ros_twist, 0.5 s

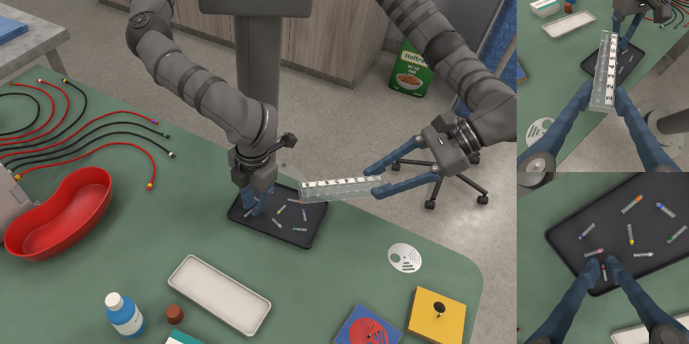R 627 45 867, 0 0 -100, 64 77 0, 10. L 622 293 973, 17 -78 -60, -98 -21 0, 33. Camera 1121 103 1577, -64 -6 -77, -9 100 0

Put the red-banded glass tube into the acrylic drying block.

right_twist: {linear: {x: 0.000, y: -0.001, z: -0.007}, angular: {x: 0.00, y: 0.00, z: 0.00}}
right_gripper: {position: 0.007}
left_twist: {linear: {x: 0.000, y: 0.000, z: 0.000}, angular: {x: 0.00, y: 0.00, z: 0.00}}
left_gripper: {position: 0.023}
